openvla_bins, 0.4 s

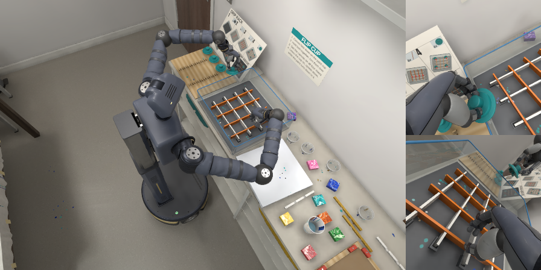R 307 -79 1426, 3 46 89, -52 -75 40, 18, tips 15 30 125, 24 63 125, 7 63 126, -10 40 64, -22 40 58. L 179 -408 1483, -3 74 67, -88 29 -37, 20, tips 15 -29 124, 24 -65 125, 7 -64 125, -10 -43 56, -22 -42 51. Base. Camera 1274, 0 -50 -87

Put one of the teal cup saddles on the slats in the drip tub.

113 121 100 165 140 169 49 128 128 128 128 128 128 128 128 128 128 128 128 128 127 129 143 170 96 94 124 130 15 128 128 128 128 128 128 128 128 128 128 128 128 128 128 128 128 128 128
